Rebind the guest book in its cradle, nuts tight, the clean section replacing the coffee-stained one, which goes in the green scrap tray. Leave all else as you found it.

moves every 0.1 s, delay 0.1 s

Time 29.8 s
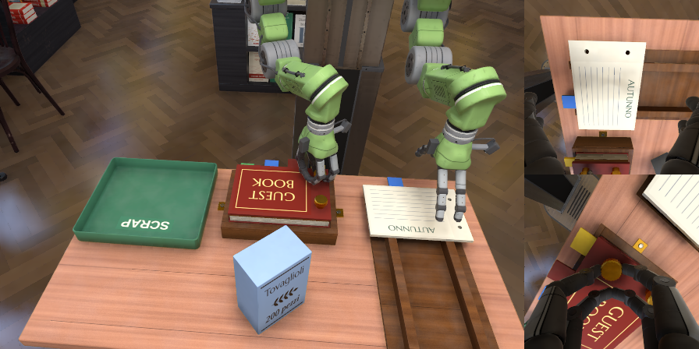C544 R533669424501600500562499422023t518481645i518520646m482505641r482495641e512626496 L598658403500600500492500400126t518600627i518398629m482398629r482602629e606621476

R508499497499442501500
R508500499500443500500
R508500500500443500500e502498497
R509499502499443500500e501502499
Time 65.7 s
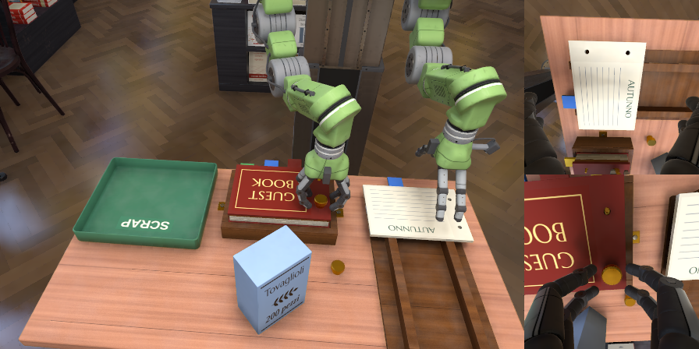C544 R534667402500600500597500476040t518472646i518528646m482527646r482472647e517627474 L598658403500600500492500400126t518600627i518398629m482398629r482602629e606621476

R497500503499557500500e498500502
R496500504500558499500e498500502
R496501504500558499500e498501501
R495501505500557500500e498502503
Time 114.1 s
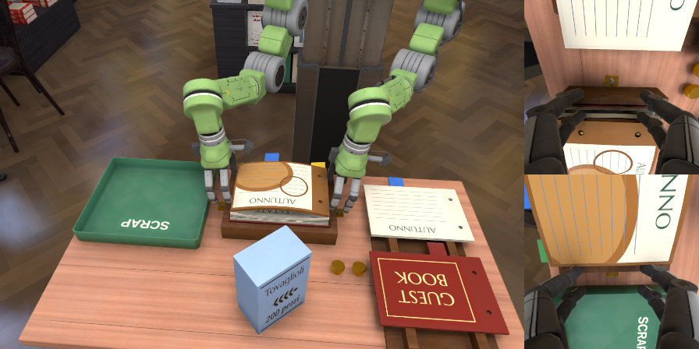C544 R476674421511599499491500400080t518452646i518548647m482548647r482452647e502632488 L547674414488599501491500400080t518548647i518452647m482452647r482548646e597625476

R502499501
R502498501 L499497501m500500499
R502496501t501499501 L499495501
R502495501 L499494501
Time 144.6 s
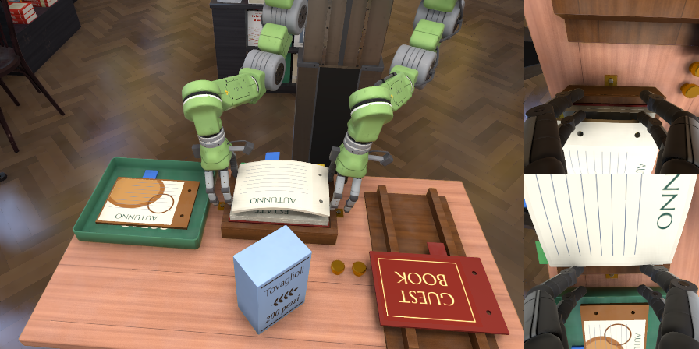C544 R476674420513599499491500400080t519452647i518548647m482548647r482452647e502630488 L547673414488599501491500400079t518548646i518452646m482452647r482548647e597622476

R499502501 L501504501
R499502501 L501504501
R499501501 L501504501
R498501501 L501504501
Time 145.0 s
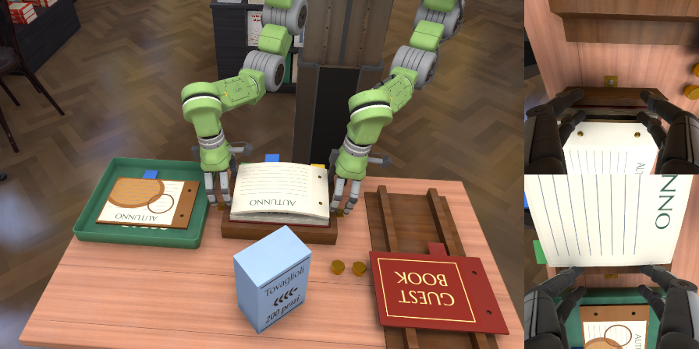C544 R476675420513599499491500400080t519452646i518548647m482548647r482452647e501631488 L547675414488599501491500400079t518548646i518452646m482452647r482548647e597623477

R498501501 L501504501
R498501501 L502503501
R498500501 L503501501
R497500502 L504500501
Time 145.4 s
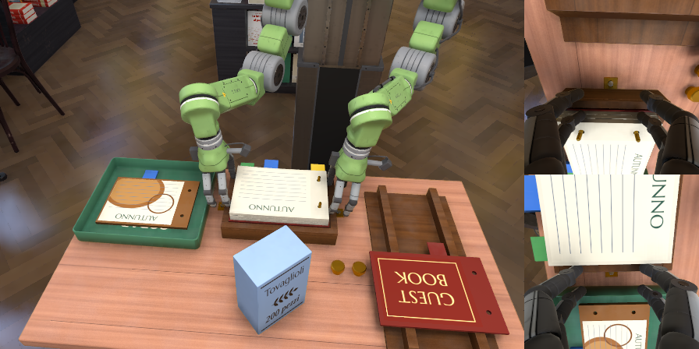C544 R474676420513599499491500400080t519452646i518548647m482548647r482452647e501631488 L547677414488599501491500400079t518548646i518452646m482452647r482548647e597624477

R498499501
R499499501
hold
hold
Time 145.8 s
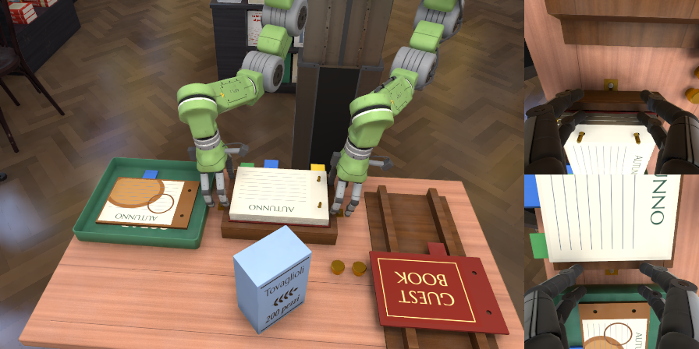C544 R473676421513599499491500400080t519452646i518548647m482548647r482452647e501631488 L548677414488599501491500400079t518548646i518452646m482452647r482548647e597624477

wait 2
R502499501 L502500501
hold
R502499501 L502500501
hold
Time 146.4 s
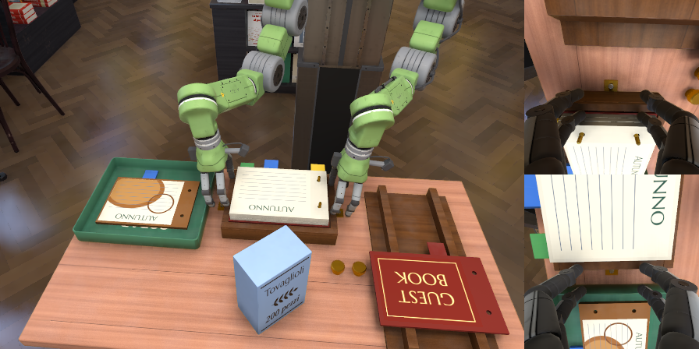C544 R474676421513599499491500400080t519452646i518548647m482548647r482452647e501631488 L548677414488599501491500400079t518548646i518452646m482452647r482548647e598624477

hold
R500491501 L501490501
R502481500 L503480500
R509474500 L509472499
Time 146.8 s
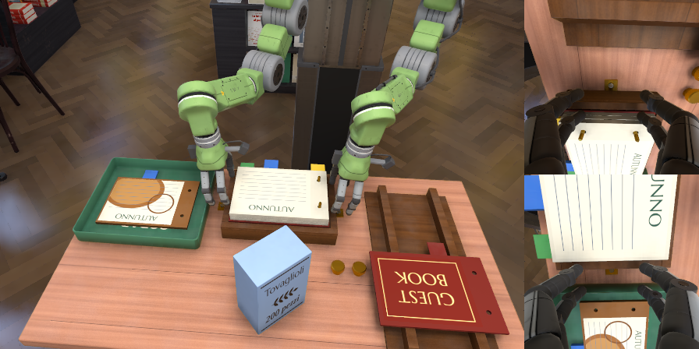C544 R474673421513599499491500400080t519452646i518548647m482548647r482452647e501630488 L548674414488599501492500400079t518548646i518452646m482452647r482548647e598623477

R519472499 L518470499
R534481496 L532480497
R546493494 L545493495
R551499494 L551499493
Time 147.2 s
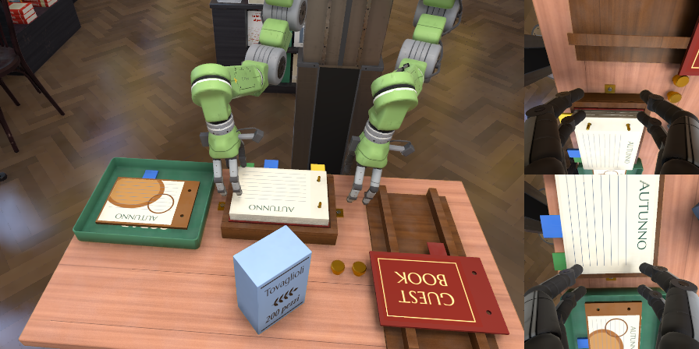C544 R484664419512599499491500400080t519452646i518548647m482548647r482452647e503626488 L559664412488599501492500400079t518548646i518452646m482452647r482548647e600619478

R552500494 L552500493
R551500493 L552500493
R550500493 L551500494
R550500494 L550500494
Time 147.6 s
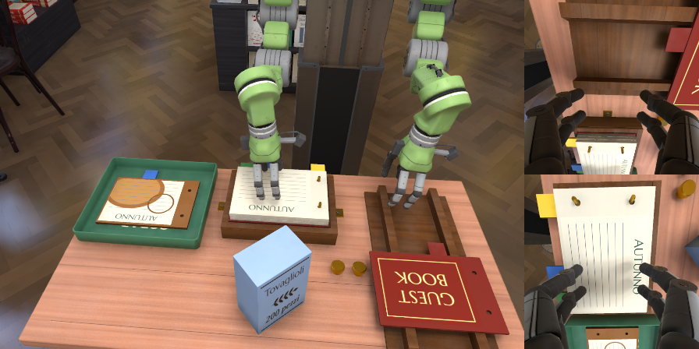C544 R507665415512599499491500400080t519452646i518548647m482548647r482452647e507629488 L582664408487599501492500400079t518548646i518452646m482452647r482548647e605619481

R550500494 L551500493
R550499493 L551500492
R550500490 L550501491
R548501485 L548502487
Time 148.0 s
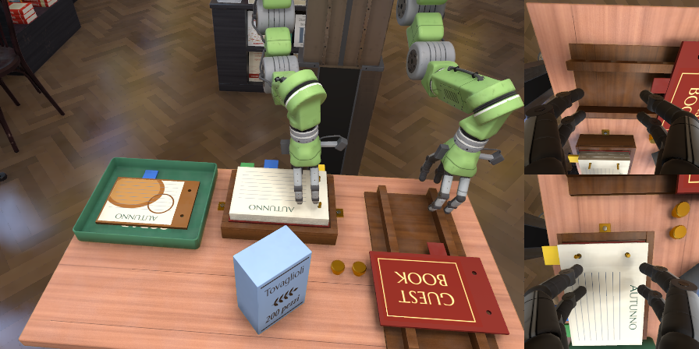C544 R529665412512599499491500400080t519452646i518548647m482548647r482452647e512631484 L604665405487599501491500400079t518548646i518452646m482452647r482548647e608620480

R545502479 L546502480
R538504470 L541504472
R531506463 L534506464
R521507457 L523507457
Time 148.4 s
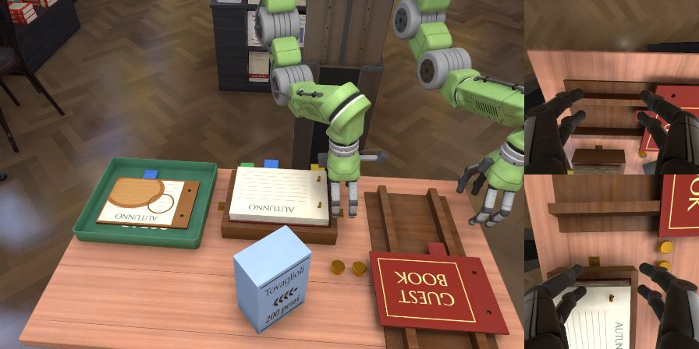C544 R548667401512599499491500400080t519452646i518548647m482548647r482452647e519632472 L623667394487599502491501400079t518548646i518452646m482452647r482548647e613620469

R512508453 L513507453
R503508451 L504508451
R497508450 L498508451
R494508450 L495508450
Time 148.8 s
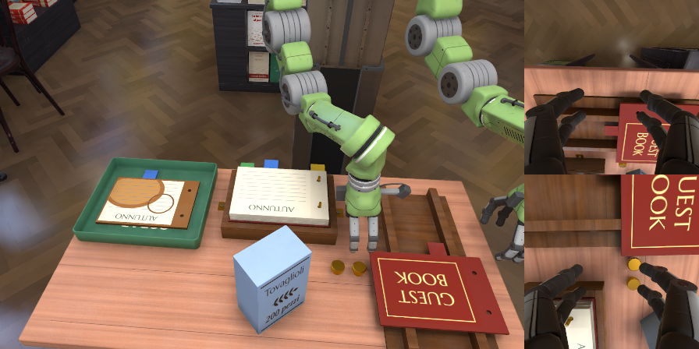C544 R553671380512599500491501400080t519452646i518548647m482548647r482452647e525627455 L629671373487599502491501400079t518548646i518452646m482452647r482548647e619617450

R494508451 L493508451
R494511457 L494510457
R495513466 L495513465
R495514481 L495514479
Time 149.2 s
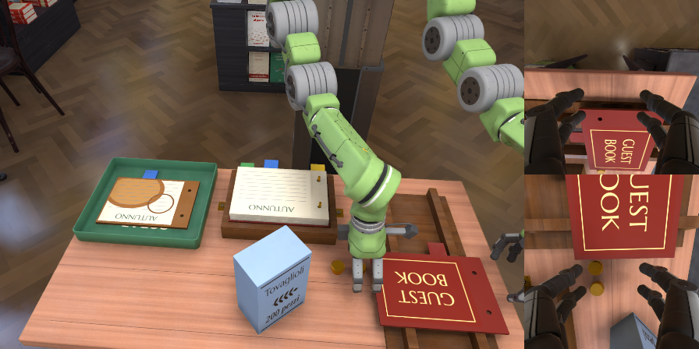C544 R552676360512599500492501400080t519452646i518548647m482548647r482452647e526612437 L628676353487599503491502400079t518548646i518452646m482452647r482548647e620609430

R496514493e501467482 L496514493
R496514500e501470484 L497513500e499503495
R497509503e501474487 L497510502
R497506504e501485493 L498507502
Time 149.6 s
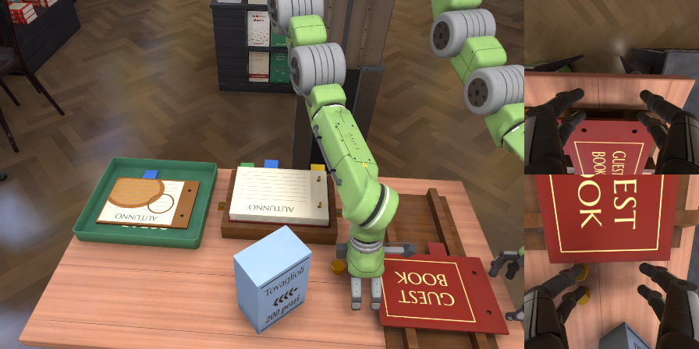C544 R551683356512599500492501400080t519452646i518548647m482548647r482452647e527597429 L627682349488599502491501400079t518548646i518452646m482452647r482548647e621606424

Re500494497
hold
hold
hold
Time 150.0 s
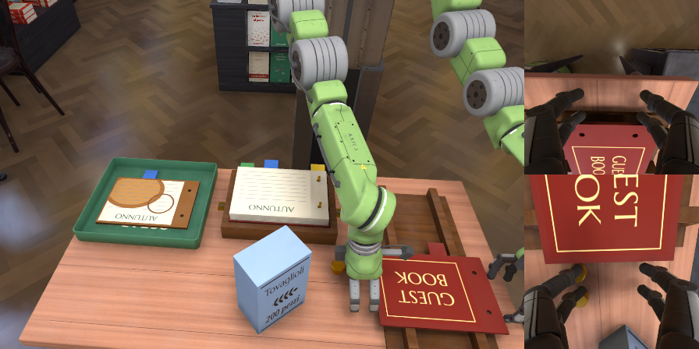C544 R551684356512599499491500400080t519452646i518548647m482548647r482452647e527592427 L627684349488599501492500400079t518548646i518452646m482452647r482548647e621608424

hold
L498498503
L497497503
L497497503
hold
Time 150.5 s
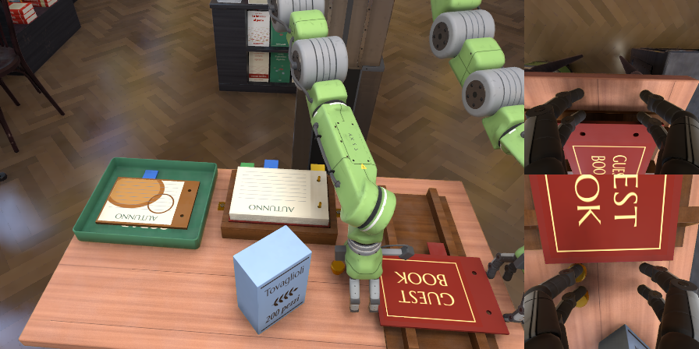C544 R551684356512599499491500400080t519452646i518548647m482548647r482452647e527592427 L627684349488599501491500400079t518548646i518452646m482452647r482548647e620608424

hold
hold
R500498505e499514505 L496499502
R501499506e499524509 L493499503
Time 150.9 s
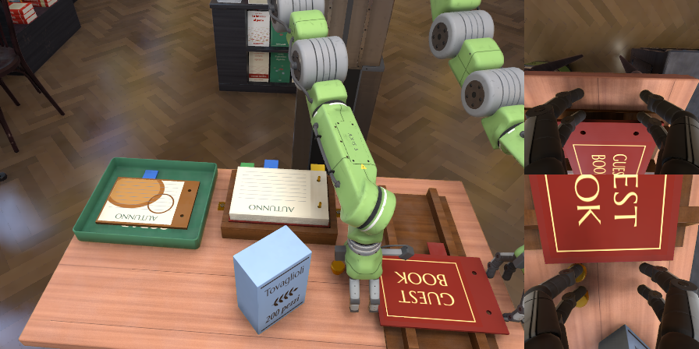C544 R551684356512599499491500400080t519452646i518548647m482548647r482452647e527592427 L626683350488599501492500400079t518548646i518452646m482452647r482548647e620608425

R501499507e500518507 L493499503
Re500505502 L493499503
R501498504t500500501 L493499502m500499500
R502498504 L493499502
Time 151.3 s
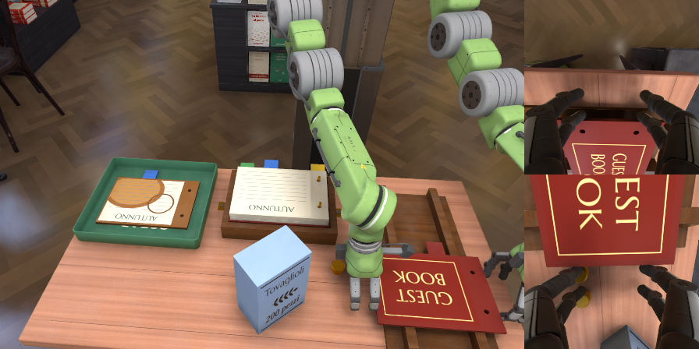C544 R551684357512599499491500400080t518452646i518548647m482548647r482452647e527600430 L624683350488599501492500400079t518548646i518452646m482452647r482548647e619609425

R503495504i500501500 L493497502
R503492504 L494494502
R503489505t501500500e501508504 L494490503
R503487506e500511505 L495488505
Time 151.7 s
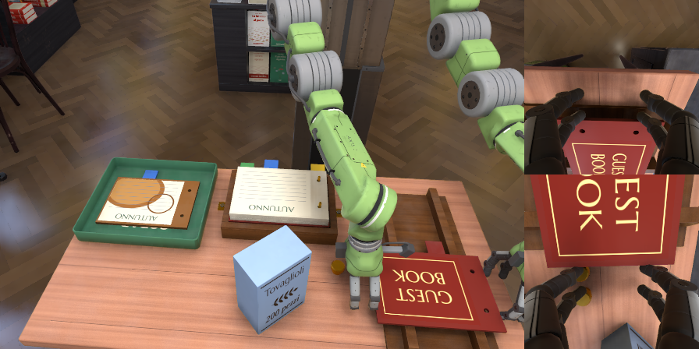C544 R551683357512599499491500400080t518452647i518548647m482548647r482452647e527602431 L624682350488599501492500400079t518548646i518452646m482452647r482548647e619609426

R504487507 L495489506
R504489506 L495491505
R503492504 L495494503
hold
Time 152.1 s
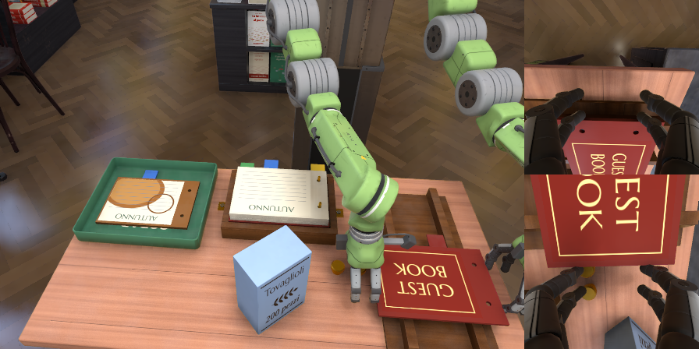C544 R551679359512599499491500400080t518452647i518548647m482548647r482452647e526608435 L624678352489599501492500400079t518548646i518452646m482452647r482548647e619610428

R503498502t501500499i500499500
hold
Rt502499499
R503496505 L495498504
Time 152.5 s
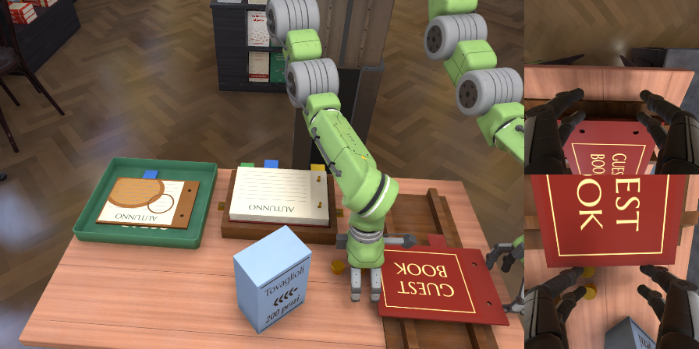C544 R551679358512599499491500400080t518453646i518548647m482548647r482452647e526608435 L624678351488599501492500400079t518548646i518452646m482452647r482548647e619610428

R504495510 L495496510r500501500
R505494518 L495494518
R505491527t501500501 L496492526m500500499
R506488535 L497491534
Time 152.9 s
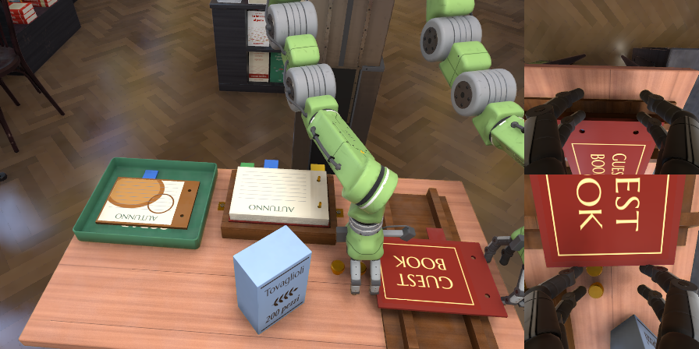C544 R551677363512599499491500400080t519452646i518548646m482548647r482452647e526613439 L625676356489599501491500400079t518548646i518452646m482452647r482548647e618612431

R507487541 L497489540
R507487544 L497488544
R506487545 L496488544
R504487544t501499500 L494488544
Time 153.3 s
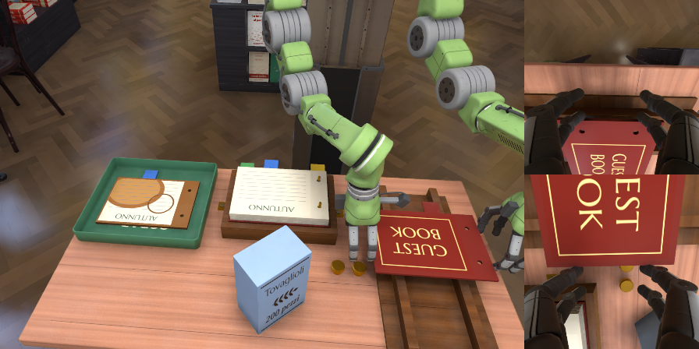C544 R553672381512599498491499400080t519452647i518548647m482548647r482452647e525626453 L626672374489599500491499400079t518548646i518452646m482452646r482548647e617619447

R500487544 L490488544m500501501
R494488543 L484489542
R486489540 L477490540
R479490536 L470491537
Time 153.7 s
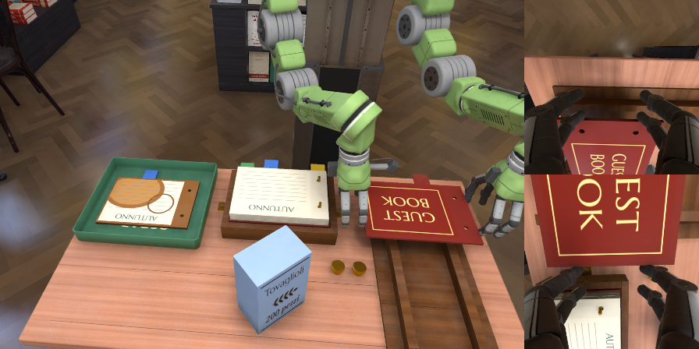C544 R550667399512599498491499400080t518452647i518548647m482548647r482452647e522632468 L623667392489599500491499400079t518548646i518452646m482452647r482548647e614622464

R473492531 L464493531r500502500
R467494525 L458495525
R463496518 L454497519
R461498513 L452498513
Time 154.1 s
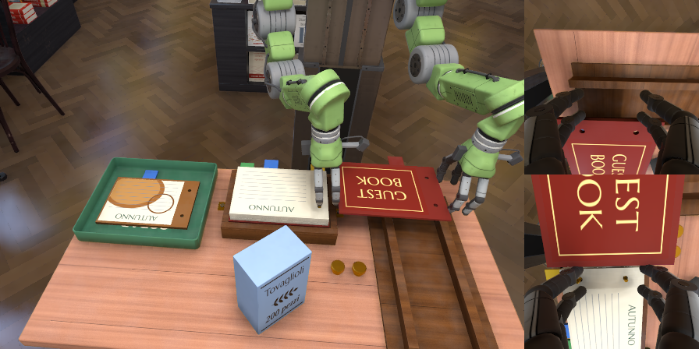C544 R536664412512599498491499400080t518452647i518548647m482548647r482452647e515633481 L609664405489599500491499400079t518548646i518452646m482452647r482548647e610621478

R460499509501499500500 L451499509
R459500507 L450500508r500501500
R459500506 L450499507
R459500506 L450499507
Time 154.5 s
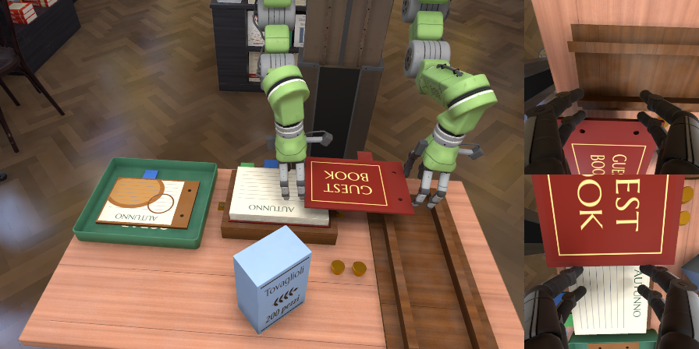C544 R516664416512599499491500400080t518452647i518548647m482548647r482452647e510631487 L589664409489599501491500400079t518548646i518452646m482452647r482548647e607620482

R459500506 L450500508
R459501506 L450500508
R459500506 L450499507500499502500
R460501506 L452499506
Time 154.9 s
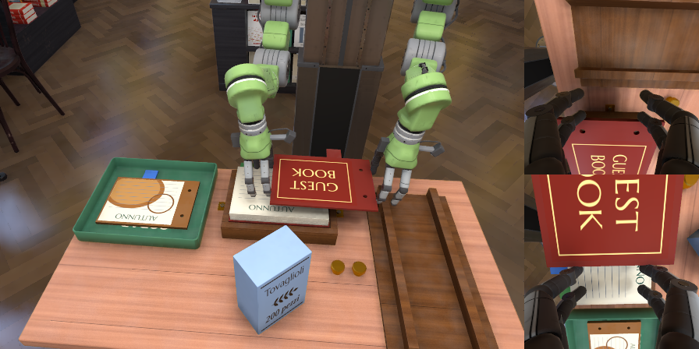C544 R497664418512599499491500400080t518452647i518548647m482548647r482452647e507629489 L570664412490599501492500400079t518548646i518452646m482453647r482548647e604620481

R464502505500499500500 L455500506m500499500
R469502504 L460500505
R475502503 L467500504
R482503502 L473501503
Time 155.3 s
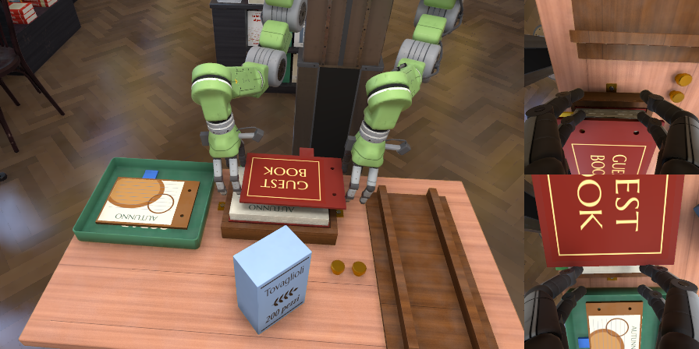C544 R480665420512599499491500400080t518452647i518548647m482548647r482452647e503627488 L553665414489599501492500400079t518548646i518452646m482452647r482548647e599619478

R488502502 L479501503
R494502502 L486499502
R500501501t501500500 L491498502
Rt501500500 Lr500501500
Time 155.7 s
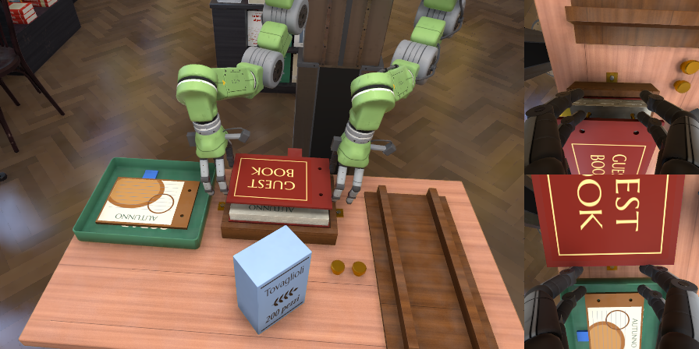C544 R474666421512599499491500400080t518452647i518548647m482548647r482452647e500627487 L547666414489599501492500400079t518548646i518452646m482452647r482548647e597619476

Rt501500499i500500501 Lr500501500
Re503476504 Lr500501500
R505500500500499499500 Lm500500499r500501500
Ri500499500 Lr500500501
R505501500 L496499500r500500501
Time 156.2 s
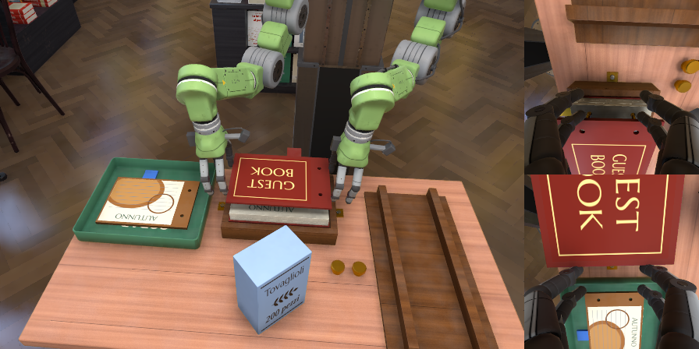C544 R474666421511599499492500400080t518452646i518548647m482548647r482452647e500627487 L547666414489599501492500400079t518548646i518452646m482452647r482548647e596619476

R505504500 L496501500r500501500
R505506499 L497504500r500500499
R506508498t501500501e501502500 L497506500
R506509499e501501500 L498506500m500500501
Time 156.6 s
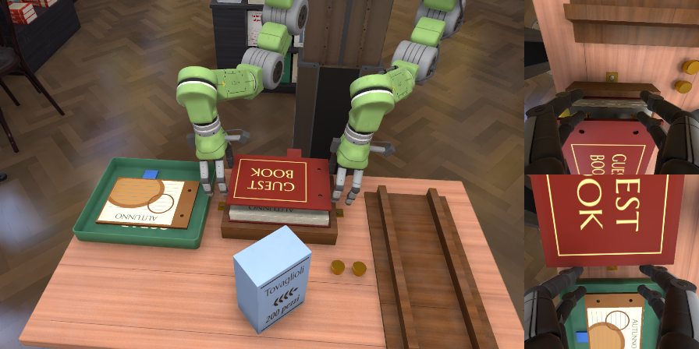C544 R474667421512599499492500400080t518452646i518548647m482548647r482452647e500628487 L547667414489599501492500400079t518548646i518452646m482452646r482548647e596620476

R506507499e501501500 L497504500r500501500
R505504499e501500500 L497503501
R505502500i500499499
Rt501500500
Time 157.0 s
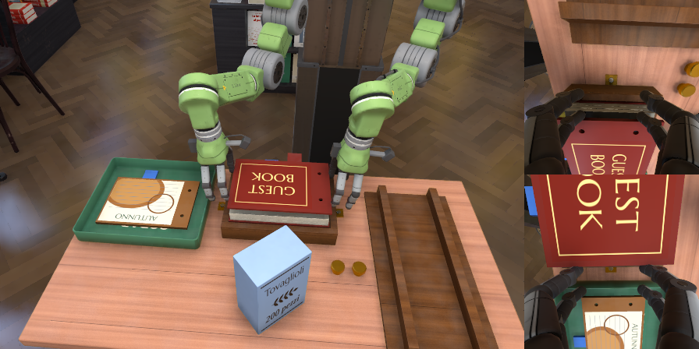C544 R474670420512599499492500400080t518452647i518548647m482548647r482452647e501628487 L547670414489599501492500400079t518548646i518452646m482452647r482548646e597621476

Ri500500499
hold
hold
R505501500 L496499500m500501500
R505502500 L496501501
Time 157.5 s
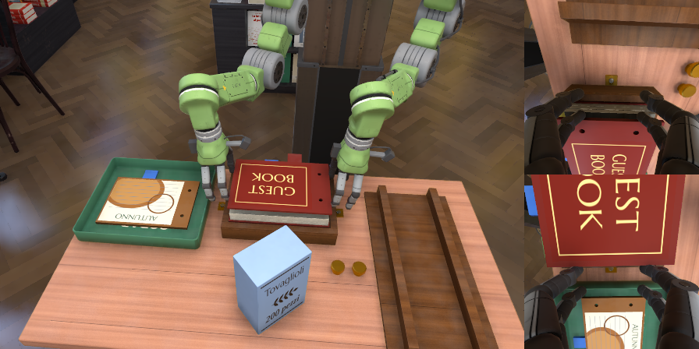C544 R474670420512599499492500400080t518452647i518548646m482548647r482452647e501628487 L547670414489599501492500400079t518548646i518452646m482452647r482548646e597621477

R505503500i500500501 L496501501
R504504500e501499500 L496501501
R504505500e501499500 L496502501
R505505500e501501500 L496503501r500501501
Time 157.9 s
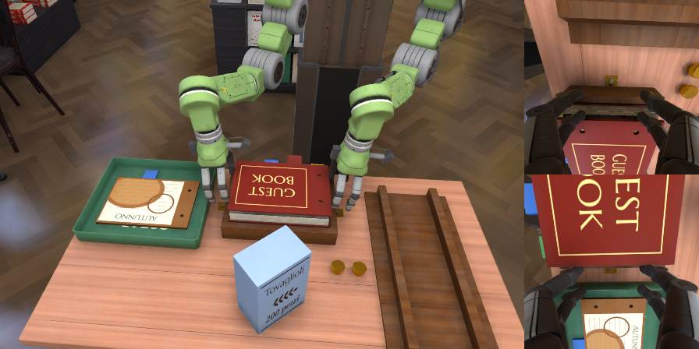C544 R474672420512599499492500400080t518452647i518548647m482548647r482452647e501629487 L547672414489599501492500400079t518548646i518452646m482452647r482548646e597621477

R505505501i500499500 L496503501
R505504500 L496502500
R504504500 L497501500
R503504500 L498501501
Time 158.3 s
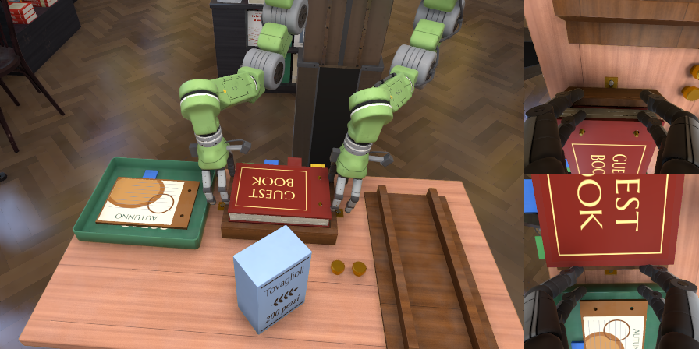C544 R474674420512599499492500400080t518452647i518548647m482548647r482452647e501629488 L547674414489599501492500400079t518548646i518452646m482453647r482549647e597622477

R501502501 L499500501m500499499
R499501501 L501499500r500500499
R497500501 L504499500m500499500
R496500501 L505499501
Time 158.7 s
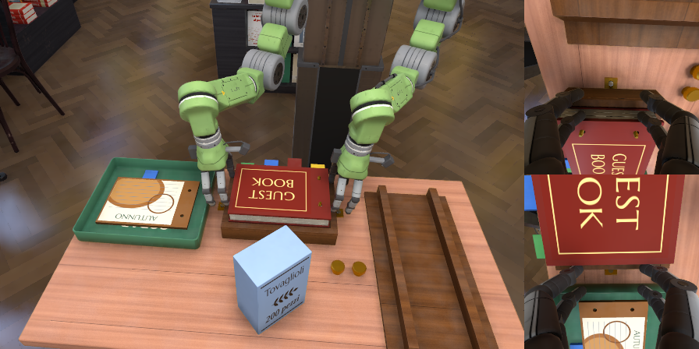C544 R474675420512599499492500400080t519452647i518548647m482548647r482452647e501630488 L548674414488599501492500400079t518548646i518452646m482452646r482548647e597623477

Rt499500500 L504499501
Ri500501500
R500499501
hold
hold
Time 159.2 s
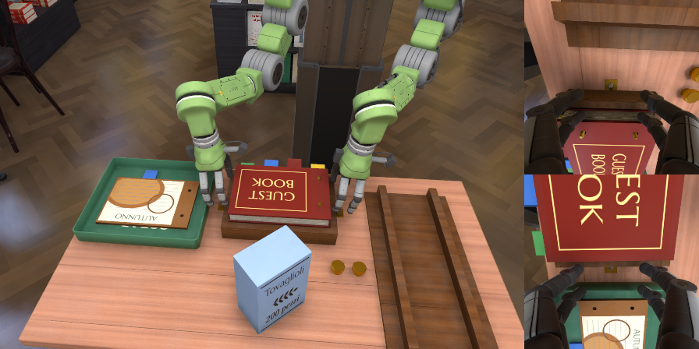C544 R473675420512599499492500400080t518452647i518548647m482548647r482452647e500630487 L549674414488599501492500400079t518548646i518452646m482452647r482548646e598623477

hold
L502500500
L503501499
hold
hold
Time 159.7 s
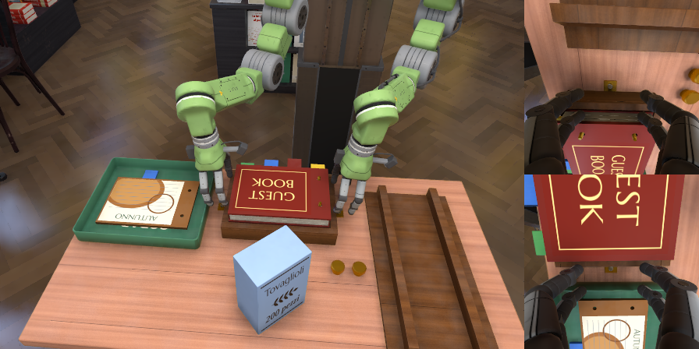C544 R473675420512599499492500400080t518452647i518548647m482548647r482452647e500629487 L550674413488599501492500400079t518548646i518452646m482452647r482548646e598623477

hold
R501490501t500505500i500495500m500496500r500504500 L500491501
R502480500500499500500t500510500i500490500m500490500r500510500 L502482501
R509473499500494500500t500511500i500488500m500489500r500511500 L509475500
R519472498500486500500t500510500i500488500m500488500r500512500 L519473498
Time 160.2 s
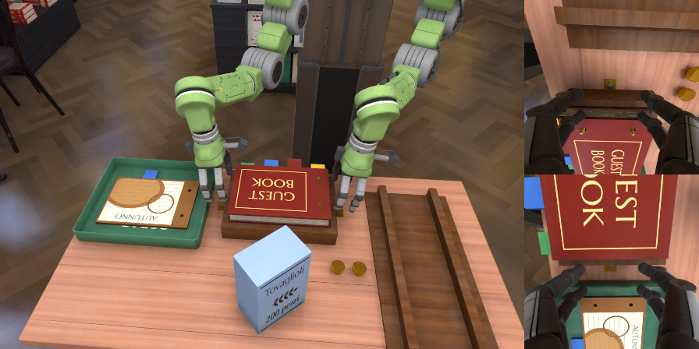C544 R473670420512599499493500400072t518456647i518545647m482545647r482455647e500627487 L550671413488599501492500400079t518548646i518452646m482452647r482548646e598621477

R534482495500475500500t500503500i500498500m500497500r500503500 L533479496
R546493493500467500500t500510498i500485497m500485497r500515497 L544487494
R551499492500463500500t500502500i500498500m500498500r500502500 L549492493
R552500492500462500500t500502500i500498500m500498500r500502500 L550493492e509504501
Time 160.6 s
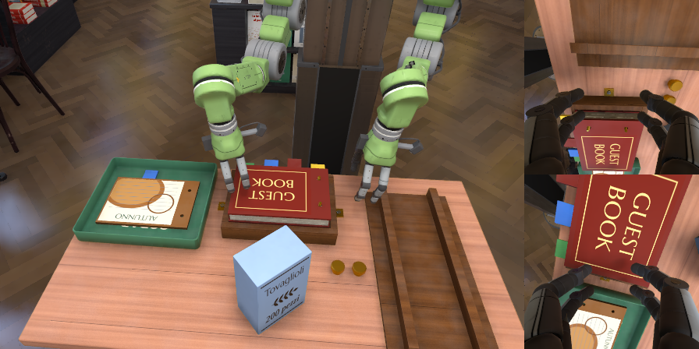C544 R486663418512599503527500404053t518466646i518535646m482534647r482466647e503621486 L563662411487599501492500400079t518548646i518452646m482452647r482548646e601618479

R552499492500462500500t500514497i500481495m500481495r500519495 L549493492500501499500e508504499
R551499492499463500500t500502500i500499500m500499500r500501500 L548493493500501498500e507500498
R550499492498463500500t500508499i500488498m500489498r500512498 L546493494500500497500
R551500493498463500500t500493502i500509503m500510503r500491503 L541494495500500497500
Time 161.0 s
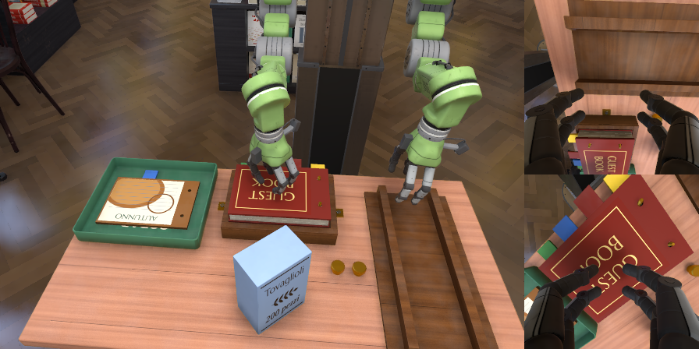C544 R509663414507599509576501435028t518477645i518521644m482521644r482479644e509618483 L584659407488599501491500400079t518548646i518452646m482452647r482548646e605618479

R551499493498463500500 L530495496
R550499493498463500500 L519497498500500497500
R547500490497463499500i500504500m500503500r500496500 L508498499
R543501487497463499500 L501499500499500498500
